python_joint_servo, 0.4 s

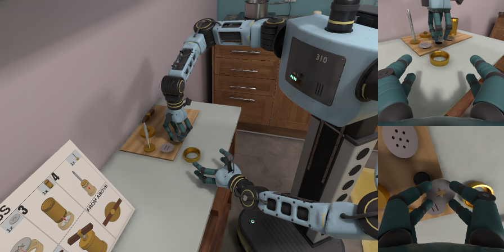R joints 85 58 -104 103 82 -72 -75, 457 -265 58, 0 0 -100, -53 85 0, 27, tips 19 -22 130, 19 21 130, -19 22 130, -19 -23 131. L joints 52 40 -98 96 17 20 123, 410 -61 64, 18 -97 -17, -98 -18 0, 95, tips 19 55 131, 19 -56 131, -19 -56 131, -19 55 131. Torso joints 709. Base. Camera 672 512 694, -26 -76 -60, -93 36 -6
right.servo_j([1.479, 1.015, -1.824, 1.803, 1.439, -1.263, -1.317])
right.gripper.move(0.027)
right.move_thumb(0.019, -0.022, 0.130)
right.move_index(0.019, 0.021, 0.130)
right.move_middle(-0.019, 0.022, 0.130)
right.move_ring(-0.019, -0.023, 0.131)
left.servo_j([0.905, 0.691, -1.713, 1.679, 0.302, 0.353, 2.145])
left.gripper.move(0.095)
left.move_thumb(0.019, 0.055, 0.131)
left.move_index(0.019, -0.056, 0.131)
left.move_middle(-0.019, -0.056, 0.131)
left.move_ring(-0.019, 0.055, 0.131)
torso.move(0.709)
base.move(0.000, 0.000, 0.000)

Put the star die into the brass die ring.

right.servo_j([1.473, 0.837, -1.831, 1.886, 1.397, -1.280, -1.067])
right.gripper.move(0.012)
right.move_thumb(0.019, -0.014, 0.128)
right.move_index(0.019, 0.008, 0.126)
right.move_middle(-0.019, 0.008, 0.126)
right.move_ring(-0.019, -0.008, 0.127)
left.servo_j([0.907, 0.693, -1.713, 1.683, 0.302, 0.350, 2.146])
left.move_thumb(0.019, 0.056, 0.131)
left.move_ring(-0.019, 0.056, 0.131)
torso.move(0.708)
